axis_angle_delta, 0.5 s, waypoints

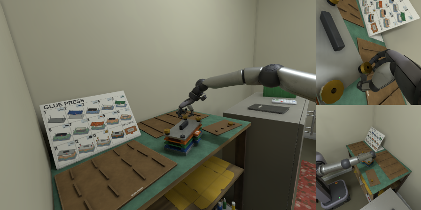R 672 -154 91, 0 0 -100, 76 64 0, 19, tips 14 18 90, 14 61 91, 5 37 62, -8 34 56. Base. Camera 155 427 366, 77 -59 -24, -62 -78 -10

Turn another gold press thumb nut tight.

position: 0.1 -0.5 0.0; rotation: 0.23 0.11 -0.97 0.3; thumb: 0.0 0.0 0.0; index: 0.0 0.0 0.0; middle: 0.0 0.0 -0.1; ring: 0.0 0.0 0.0
base: 0.0 0.0 0.0
